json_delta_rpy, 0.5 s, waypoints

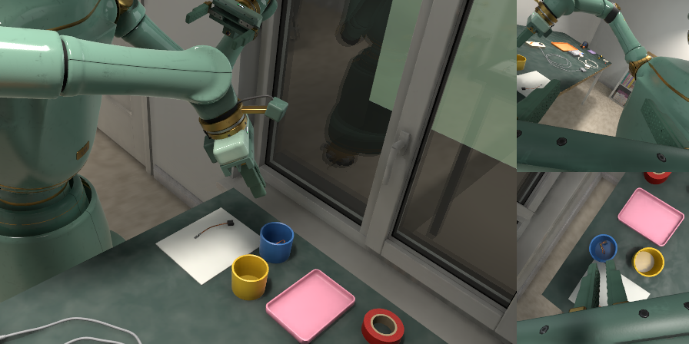R 634 -250 152, 43 11 -90, 23 -97 -1, 11. L 446 116 267, -27 -96 -7, -93 25 26, 110. Camera 730 -876 627, -13 81 -58, 97 21 8

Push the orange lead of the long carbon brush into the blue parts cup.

{"done": true}
